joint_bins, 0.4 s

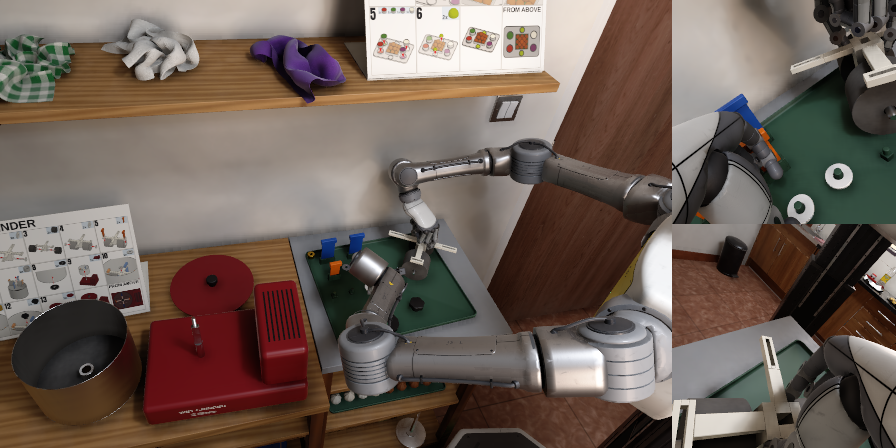R joints 71 30 -74 65 111 -101 -121, 624 -153 912, -2 -4 -100, -98 18 1, 18, tips 15 28 133, 17 77 135, 7 48 68, -11 46 60. L joints 59 43 -84 95 47 -30 44, 658 51 864, -7 -15 -99, -75 66 -5, 25, tips 15 -22 122, 17 -79 123, 7 -47 80, -11 -44 71. Torso joints 809. Base. Camera 176 842 1915, 46 -58 -67, -74 -67 7

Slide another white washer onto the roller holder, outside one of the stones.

128 128 128 128 128 128 128 9 128 128 128 128 128 128 128 128 128 128 128 128 139 138 132 145 138 117 131 60 128 128 128 128 128 128 128 128 128 128 128 128 128 128 128 128
